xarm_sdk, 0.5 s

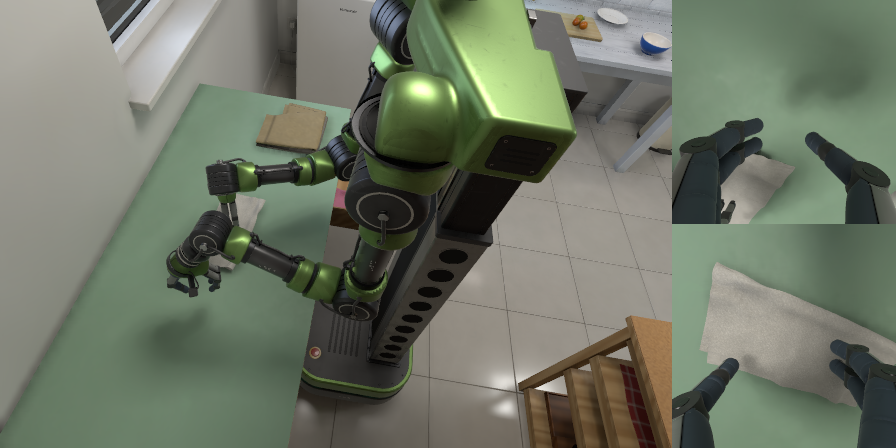R 477 -60 200, -1 2 -100, -39 92 2, 99, tips 0 -59 146, 12 58 147, -12 57 147. L 470 215 250, -2 -1 -100, 92 39 -2, 46, tips 0 32 146, 12 -31 146, -12 -31 146. Base. Camera 147 617 1190, 1 -58 -82, -98 -15 9
right.set_servo_cartesian([477.2, -59.5, 199.9, 178.9, 0.0, -157.0])
right.set_gripper_position(670)
right.move_thumb(0.0, -58.8, 145.7)
right.move_index(11.5, 57.8, 146.8)
right.move_middle(-11.5, 57.5, 146.6)
left.set_servo_cartesian([469.6, 214.8, 249.7, -179.0, 0.3, 113.3])
left.set_gripper_position(308)
left.move_thumb(0.0, 32.1, 145.7)
left.move_index(11.5, -30.5, 146.4)
left.move_middle(-11.5, -30.7, 146.3)
base.move(0.0, 0.0, 0.0)

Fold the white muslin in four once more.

right.set_servo_cartesian([473.7, -36.1, 185.7, 179.5, 0.2, -171.7])
right.set_gripper_position(673)
right.move_thumb(0.0, -59.2, 145.9)
right.move_index(11.5, 58.2, 146.7)
right.move_middle(-11.5, 57.9, 146.5)
left.set_servo_cartesian([469.7, 214.6, 249.6, -178.9, 0.3, 113.2])
left.set_gripper_position(309)
left.move_thumb(0.0, 32.5, 146.0)
left.move_index(11.5, -31.0, 146.3)
left.move_middle(-11.5, -30.8, 146.3)
base.move(-0.1, 0.1, 0.0)
